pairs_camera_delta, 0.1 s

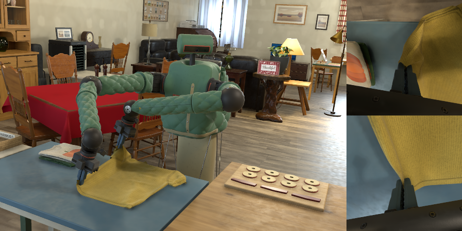R -401 285 1598, -31 91 27, 86 39 -34, 3. L -276 154 1895, -34 90 26, 72 43 -54, 3. Base. Camera 746, 6 -97 -25

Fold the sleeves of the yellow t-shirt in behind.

R: position x=+2 y=+0 z=-1 rotation rx=+0.2 ry=-0.2 rz=+0.6 grip=-1 | L: position x=+4 y=-2 z=-2 rotation rx=+0.9 ry=-1.0 rz=+0.3 grip=-3 | base forward=+0 left=+0 turn_left=+0.0
